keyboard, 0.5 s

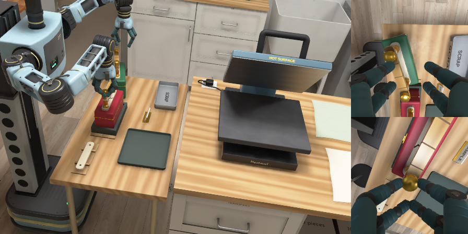R -216 878 1258, 0 100 0, 94 0 34, 18, tips 19 -16 131, 19 18 131, -19 6 127, -19 -6 127. L -182 836 1639, 0 100 0, 99 0 -13, 44, tips 19 30 131, 19 -30 131, -19 -30 131, -19 30 131. Base. Camera 1090, 5 61 79, 100 -9 0

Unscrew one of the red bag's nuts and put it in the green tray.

R> d5 w3 q16 x15
